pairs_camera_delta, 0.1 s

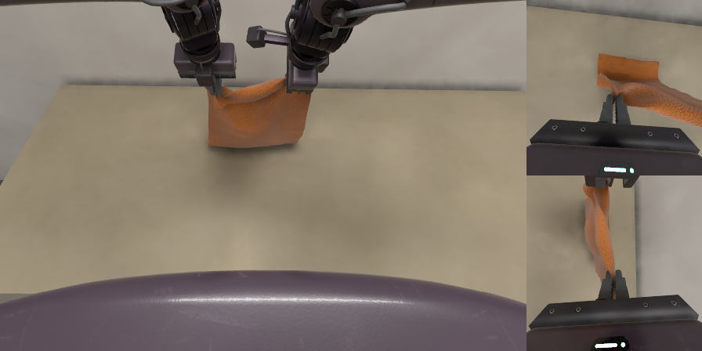R 59 -209 547, -10 0 99, 1 -100 0, 4. L -110 -200 582, 0 23 97, 100 1 0, 5. Base. Head 0 60. Camera 900, 0 -49 -87

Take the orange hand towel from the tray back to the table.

R: position x=+3 y=+28 z=+8 rotation rx=-0.3 ry=+0.1 rz=-0.4 grip=-4 | L: position x=+3 y=+26 z=+7 rotation rx=-1.1 ry=+0.0 rz=+0.0 grip=-1 | base forward=+0 left=+0 turn_left=+0.0 | head pan=-0.1 tilt=+0.0
